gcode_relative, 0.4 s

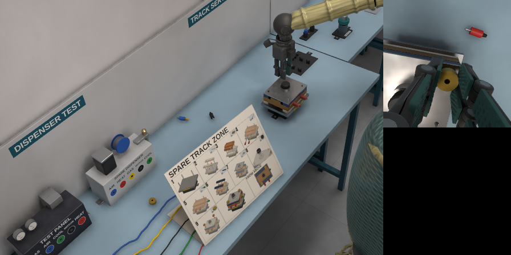R 758 -230 139, 0 0 -100, 8 -100 0, 22. Base. Camera -333 953 1440, 60 -38 -70, -62 -78 -11

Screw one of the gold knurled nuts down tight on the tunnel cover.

G91 G1 X-0.1 Y0.4 Z-2.3 A0.0 B0.0 C0.0 S1.7
